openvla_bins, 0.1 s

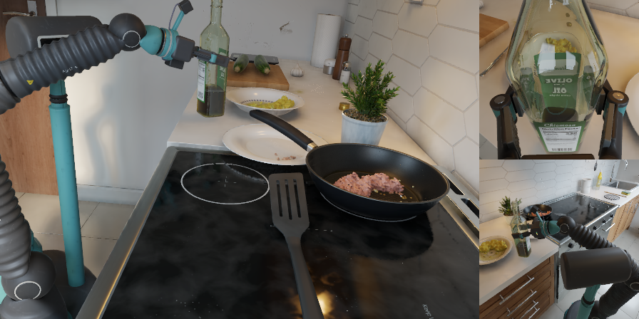R -56 -252 1018, 80 10 59, 52 38 -76, 61. Camera 1250, 8 -91 -40

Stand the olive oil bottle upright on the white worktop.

128 130 129 128 128 126 135
